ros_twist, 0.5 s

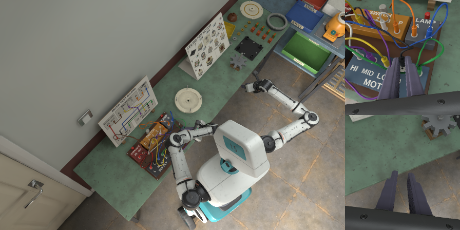R 434 -533 191, 49 -13 -86, -26 -97 0, 20. L 438 -21 82, 55 45 -70, 63 -77 1, 11. Base. Camera 20 451 1825, 29 -26 -92, -58 -81 5

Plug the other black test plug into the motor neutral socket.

right_twist: {linear: {x: 0.000, y: 0.000, z: 0.000}, angular: {x: 0.00, y: 0.00, z: 0.00}}
right_gripper: {position: 0.020}
left_twist: {linear: {x: -0.006, y: -0.001, z: -0.011}, angular: {x: 0.00, y: 0.00, z: 0.00}}
left_gripper: {position: 0.000}
cmd_vel: {linear: {x: 0.000, y: 0.000}, angular: {z: 0.000}}
